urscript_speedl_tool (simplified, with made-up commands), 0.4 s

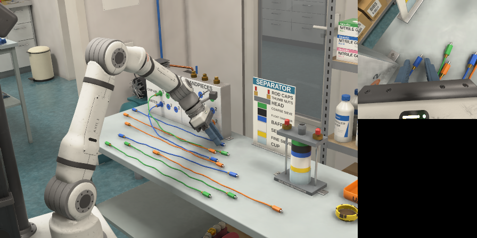R 97 700 1539, 55 82 -13, -22 -1 -97, 31. Base. Camera 722, -2 37 93, 100 6 0

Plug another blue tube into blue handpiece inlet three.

speedl(in_tool([-0.007, 0.000, 0.011, 0.00, 0.00, 0.00]), a=5)
rq_move(255)
set_base([0.000, 0.000, 0.000])
